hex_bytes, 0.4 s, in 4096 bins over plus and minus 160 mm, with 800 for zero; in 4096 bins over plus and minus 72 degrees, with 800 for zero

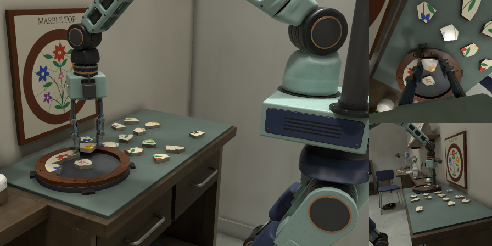R -253 397 1056, -1 100 0, 92 0 40, 48. Base. Camera 468, 1 31 95, 100 -4 0

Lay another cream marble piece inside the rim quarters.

7FE80F85E800800800B18800800800
